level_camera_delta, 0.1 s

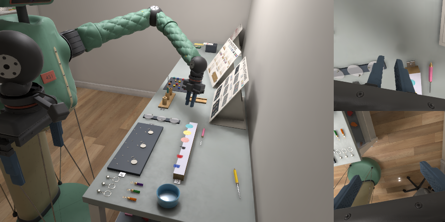R -245 335 386, 0 100 0, -23 0 -97, 110. L 146 580 1136, -13 98 -13, 75 1 -66, 21. Base. Camera 1526, 2 48 87, 100 -4 0

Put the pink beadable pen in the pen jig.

R500501499500500500500 L517504456524480481500 B500500500
